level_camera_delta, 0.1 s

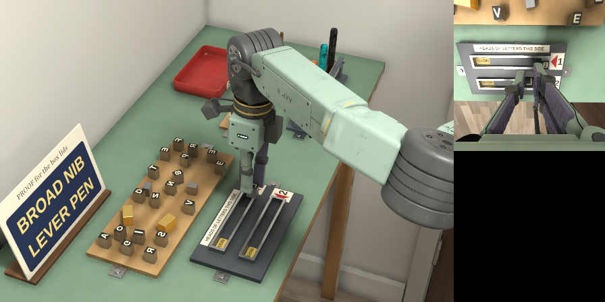R 45 808 947, -1 100 -1, 38 1 92, 12. Base. Camera 1685, 1 62 79, 100 -1 0

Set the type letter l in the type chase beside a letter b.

R535505506500500499497
